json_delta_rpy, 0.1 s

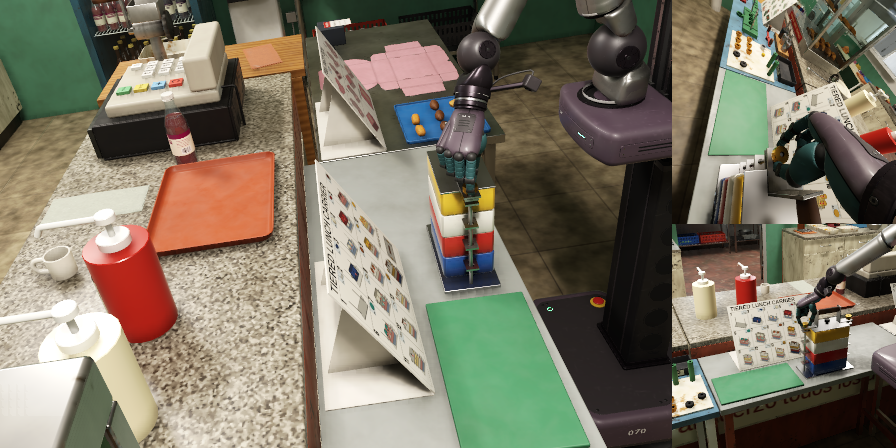R 447 283 249, 0 0 -100, 50 87 0, 11, tips 12 28 124, 21 62 125, 6 45 63, -10 42 57, -22 41 51. Base. Camera 688 1254 872, 1 -83 -56, -99 7 -13

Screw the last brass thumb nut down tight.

{"arm": {"position": {"x": -0.3, "y": 0.1, "z": 0.0}, "rotation": {"roll": 0.0, "pitch": 0.0, "yaw": -2.7}, "grip": 0.00}}
